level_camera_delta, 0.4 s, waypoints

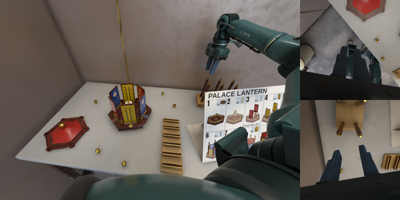R 316 294 557, 0 100 -1, 10 -1 -99, 34. L -410 196 197, 0 100 -1, 87 1 49, 12. Base. Head -28 43. Camera 528, 0 68 74, 100 0 0

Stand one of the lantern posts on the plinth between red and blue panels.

R520528521500511500500 L500500500501500499500 B500500500 E500500
